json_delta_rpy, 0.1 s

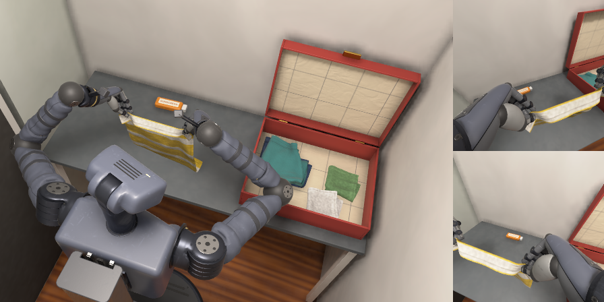R 464 -17 331, -1 50 -87, 100 2 0, 0, tips 14 37 125, 21 53 126, 4 51 125, -12 47 122, -28 49 109. L 459 195 329, 1 -50 -87, -100 -2 1, 0, tips 15 -39 124, 23 -53 127, 2 -51 125, -13 -47 122, -28 -49 109. Base. Camera -316 -332 1484, 54 12 -83, 31 -95 7

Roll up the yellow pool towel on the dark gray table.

{"right": {"position": {"x": -6.6, "y": 0.9, "z": 11.1}, "rotation": {"roll": 1.0, "pitch": -0.1, "yaw": 0.2}}, "left": {"position": {"x": -5.5, "y": 0.6, "z": 10.9}, "rotation": {"roll": -0.6, "pitch": 0.0, "yaw": -0.3}}}
